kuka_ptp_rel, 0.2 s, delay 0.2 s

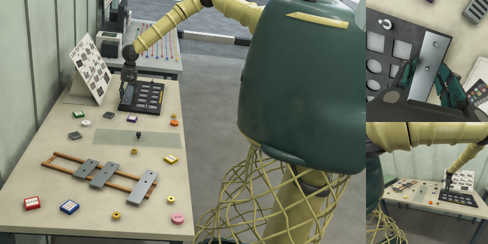R joints 102 48 40 91 -80 -49 114, 754 -406 58, 0 0 -100, 98 20 0, 50. Torso joints 841. Base. Camera 232 1157 835, 12 -87 -48, -97 -20 13

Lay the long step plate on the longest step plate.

PTP_REL {A1 -0.36, A2 -0.26, A3 -0.14, A4 -0.23, A5 -0.03, A6 0.41, A7 0.08}
GRIP(38.0)
